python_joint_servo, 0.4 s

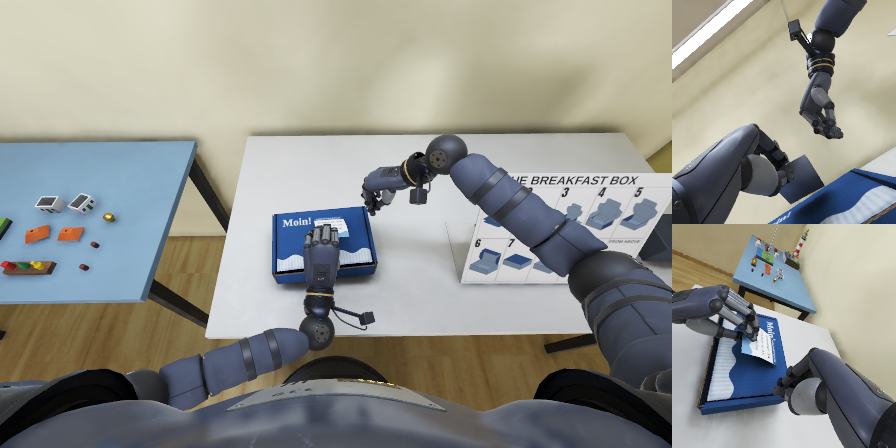R joints 41 35 -51 93 72 -65 -24, 509 -94 152, -11 4 -99, 42 91 -1, 0, tips 13 53 120, 21 48 124, 3 50 125, -13 51 122, -27 53 110. L joints 6 18 -69 91 -100 -68 112, 452 7 143, 92 -7 -38, -38 3 -93, 0, tips 15 -40 124, 18 -50 123, 4 -51 124, -12 -51 121, -28 -51 109. Torso joints 809. Base. Head 0 58. Camera 119 0 725, 52 0 -85, 0 -100 0
right.servo_j([0.711, 0.608, -0.896, 1.630, 1.256, -1.134, -0.411])
right.gripper.move(0.000)
right.move_thumb(0.013, 0.053, 0.120)
right.move_index(0.021, 0.048, 0.124)
right.move_middle(0.003, 0.050, 0.125)
right.move_ring(-0.013, 0.051, 0.122)
right.move_little(-0.027, 0.053, 0.110)
left.servo_j([0.107, 0.313, -1.202, 1.582, -1.747, -1.186, 1.953])
left.gripper.move(0.000)
left.move_thumb(0.015, -0.040, 0.124)
left.move_index(0.018, -0.050, 0.123)
left.move_middle(0.004, -0.051, 0.124)
left.move_ring(-0.012, -0.051, 0.121)
left.move_little(-0.028, -0.051, 0.109)
torso.move(0.809)
base.move(0.000, 0.000, 0.000)
head.move(-0.001, 1.021)

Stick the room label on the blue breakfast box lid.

right.servo_j([0.734, 0.542, -0.922, 1.569, 1.287, -1.148, -0.513])
right.move_thumb(0.019, 0.071, 0.110)
right.move_index(0.019, 0.033, 0.117)
right.move_middle(0.005, 0.042, 0.120)
right.move_ring(-0.013, 0.052, 0.122)
right.move_little(-0.027, 0.054, 0.110)
left.servo_j([0.096, 0.298, -1.219, 1.516, -1.773, -1.213, 2.006])
left.move_thumb(0.016, -0.055, 0.118)
left.move_index(0.019, -0.038, 0.118)
left.move_middle(0.005, -0.048, 0.121)
left.move_ring(-0.013, -0.050, 0.121)
head.move(0.001, 1.020)
